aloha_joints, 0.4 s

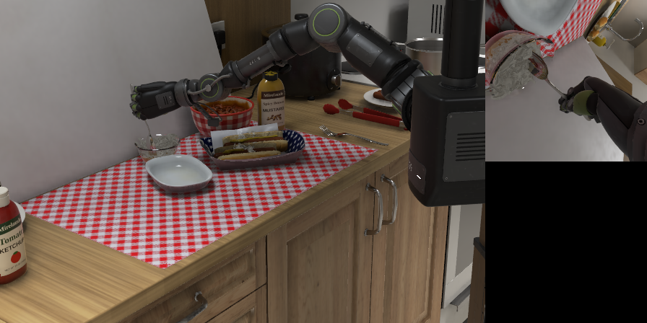R joints 137 43 -3 75 162 -19 77, 652 -500 133, 52 -83 -20, 82 55 -14, 0, tips 18 50 111, 28 57 112, 7 52 114, -12 48 55, -26 45 51. Torso joints 769. Camera 566 1370 712, -8 -93 -36, -100 10 -2
[2.390, 0.742, -0.047, 1.301, 2.832, -0.337, 1.346, 0.00, 0.018, 0.050, 0.111, 0.028, 0.057, 0.112, 0.007, 0.052, 0.114, -0.012, 0.048, 0.055, -0.026, 0.045, 0.051, 0.769]

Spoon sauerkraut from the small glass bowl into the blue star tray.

[2.399, 0.501, -0.288, 1.341, 2.834, -0.389, 1.673, 0.00, 0.019, 0.066, 0.104, 0.025, 0.050, 0.109, 0.006, 0.043, 0.110, -0.013, 0.048, 0.056, -0.026, 0.045, 0.051, 0.769]
